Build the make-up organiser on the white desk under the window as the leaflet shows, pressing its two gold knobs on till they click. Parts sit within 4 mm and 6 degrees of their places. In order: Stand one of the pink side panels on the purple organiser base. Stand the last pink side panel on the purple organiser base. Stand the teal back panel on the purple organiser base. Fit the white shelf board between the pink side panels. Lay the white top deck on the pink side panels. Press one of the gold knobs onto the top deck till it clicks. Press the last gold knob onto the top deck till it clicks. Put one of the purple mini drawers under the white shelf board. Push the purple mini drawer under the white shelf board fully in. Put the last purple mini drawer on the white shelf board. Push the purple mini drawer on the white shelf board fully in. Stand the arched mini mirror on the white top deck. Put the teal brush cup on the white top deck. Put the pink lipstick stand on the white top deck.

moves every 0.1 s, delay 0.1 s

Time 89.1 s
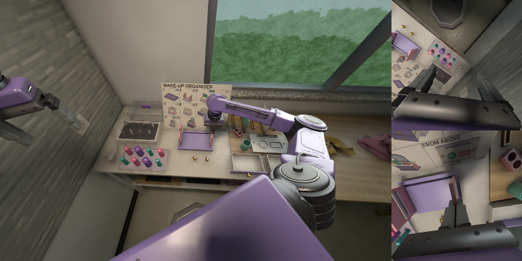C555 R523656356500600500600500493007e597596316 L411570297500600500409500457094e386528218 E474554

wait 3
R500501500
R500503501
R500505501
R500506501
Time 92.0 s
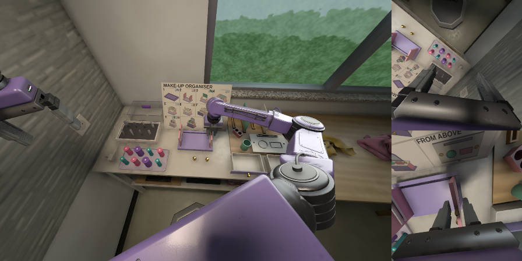C555 R523661356500600500600500493030e596597316 L411570297500600500409500458094e386528218 E474554

hold
R500494500
R501486499
R502475500500503500500
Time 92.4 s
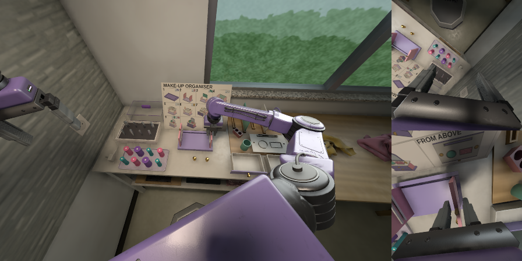C555 R523660356500600500600500493030e596597316 L411570297500600500409500458094e386528218 E474554

R505469502500507500500e505490500
R512471507500518500500e507489498
R520480512500530500500e511488495
R526488516500539500500e512486494
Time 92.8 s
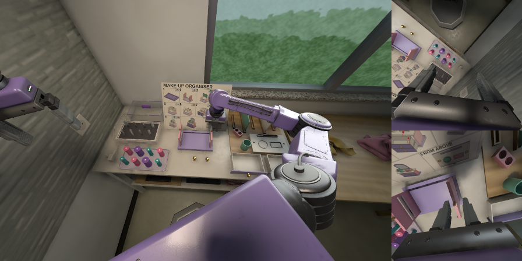C555 R526650357500600500598500479030e598594316 L411570297500600500409500457094e386528218 E474554

R529493518500544500500e512488493
R530495518500545500500e512489492
R531496518500546500500e511490492
R531496518500546500500e510492492
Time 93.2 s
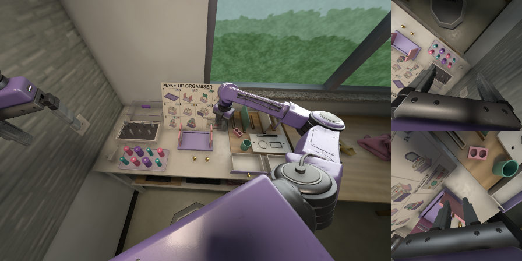C555 R536647364500600500572500431030e602589313 L411570297500600500409500457094e386528218 E474554

R531496518500546500500
R530496518500546500500
R531495518500546500500
R531495518500546500500
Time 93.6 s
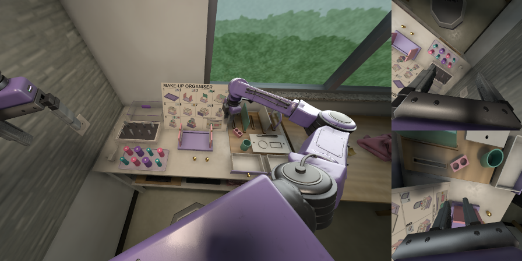C555 R549645371500600500514500401030e606585310 L411570297500600500409500458094e386528218 E474554

R531496518500546500500
R530496518500546500500
R530496518500546500500
R530495518500546500500
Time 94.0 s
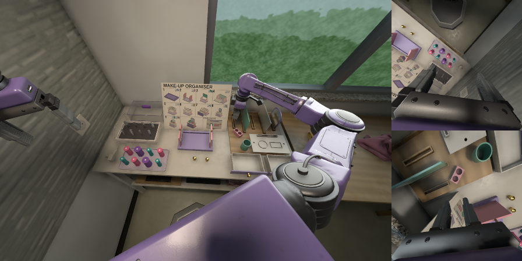C555 R559644377500600500464500407030e608583309 L411570297500600500409500458094e386528218 E474554

R530495518500546500500e501499499
R531496518500546499500e499502501
R531496518500546499500e499501501
R530496517500546499500e498500502
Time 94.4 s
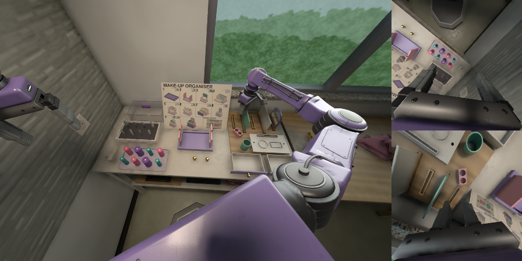C555 R571642383500600500418500443030e608582308 L411570297500600500409500457094e386528218 E474554

R529497517501545500500e498499503
R526503515501539500500e497503503
R521509513501532500500
R513513508500520500500
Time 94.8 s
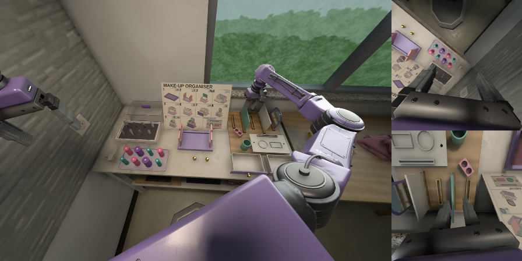C555 R581642389500600500400500493030e607582309 L411570297500600500409500458094e386528218 E474554

R506514504500510500500
R501510501
hold
R500502499
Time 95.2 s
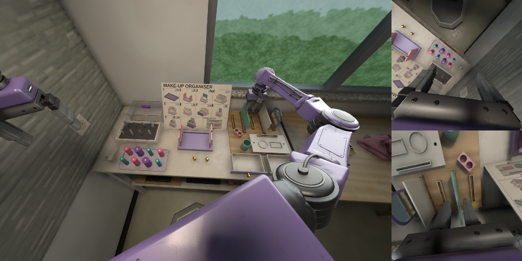C555 R583647391500600500400500507030e606584310 L411570297500600500409500458094e386528218 E474554

hold
hold
hold
R500503500
R500508500
